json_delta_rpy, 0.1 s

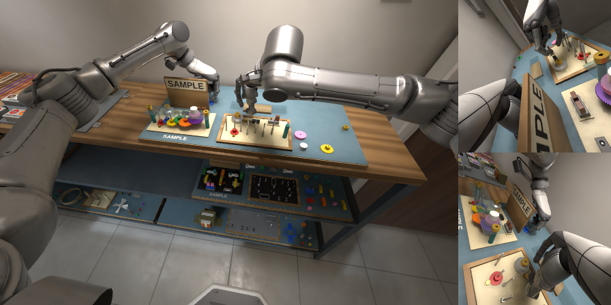R 649 46 944, 0 0 -100, 83 56 0, 11, tips 17 32 122, 19 71 123, 7 48 70, -11 46 62. L 757 195 900, 0 0 -100, -26 97 0, 5, tips 16 -35 134, 17 -65 136, 7 -47 80, -11 -43 71. Base. Camera 136 15 1294, 67 11 -74, 16 -99 0

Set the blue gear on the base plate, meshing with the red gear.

{"right": {"position": {"x": -5.8, "y": -20.2, "z": 3.1}, "grip": 0.14, "middle": {"middle_x": 0.0, "middle_y": 0.0, "middle_z": 2.0}, "ring": {"ring_x": 0.0, "ring_y": -0.5, "ring_z": 1.9}}, "left": {"position": {"x": -0.2, "y": -0.4, "z": 0.3}, "grip": 0.00, "thumb": {"thumb_x": 0.9, "thumb_y": -1.8, "thumb_z": 0.0}, "index": {"index_x": 0.4, "index_y": 1.3, "index_z": 0.1}}}
